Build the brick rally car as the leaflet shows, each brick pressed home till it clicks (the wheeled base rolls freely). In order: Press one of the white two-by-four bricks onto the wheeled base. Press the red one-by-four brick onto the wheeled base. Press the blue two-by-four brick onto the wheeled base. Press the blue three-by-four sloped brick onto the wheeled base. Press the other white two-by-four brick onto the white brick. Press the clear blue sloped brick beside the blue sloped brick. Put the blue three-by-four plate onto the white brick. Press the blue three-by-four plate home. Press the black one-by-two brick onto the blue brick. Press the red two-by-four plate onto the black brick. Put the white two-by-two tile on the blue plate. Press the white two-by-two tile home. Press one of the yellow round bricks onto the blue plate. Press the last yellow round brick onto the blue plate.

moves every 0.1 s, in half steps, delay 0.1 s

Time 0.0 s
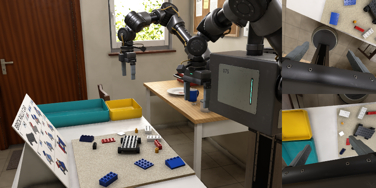C515 R483570600500600500542500409110e536492634 L551577500500600500457500590110e577486444

hold
L500498500
L500496500
Re497496503 L500490500e500490500
Re494492507 L500486500e498484501
Re492490508 L500482500e498480501
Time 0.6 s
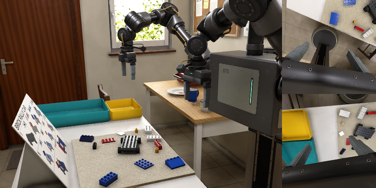C515 R483570600500600500542500409110e536492634 L551576500500600500457500590110e577485444

R502502499e492490508 L502480499e498478501
Re490488508 L502474499e500474500
R500502500e489486509 L500468500e500468500
Re487484510 L500464500e500466500
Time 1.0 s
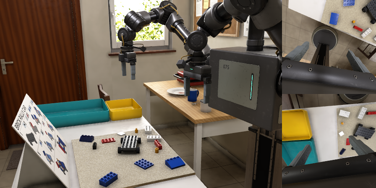C515 R483570600500600500542500409110e534489635 L551572500500600500457500590110e577481444

Re487482510 L500462500e498462501
Re485480511 L500460500e498458501
Re485478511 L500456500e498456501
Re485478511 L502454499e500454500
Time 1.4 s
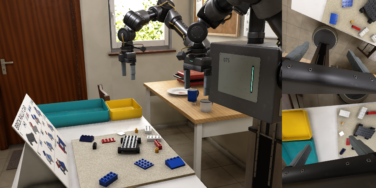C515 R483570600500600500542500409110e531486637 L551564500500600500457500590110e577473444

Re484478509 L502454499e500454500
Re483478507 L500452500e502452499
Re483478507 L500450500e502454499
Re483480507 L500450500e502454499
